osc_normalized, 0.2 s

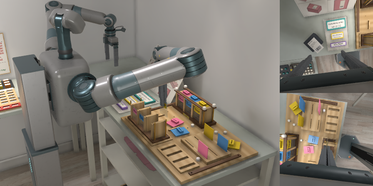R 483 -144 232, 1 -8 -100, -100 0 -1, 2. L 455 445 269, 0 0 -100, 0 -100 0, 128. Base. Camera -306 -1423 1040, 41 80 -45, 89 -46 -1

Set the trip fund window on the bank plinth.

[-0.174, 0.157, -0.031, -0.021, -0.002, 0.001, 1.00, 0.000, 0.003, -0.001, 0.000, 0.000, 0.000, -1.00, 0.000, 0.000, 0.000]
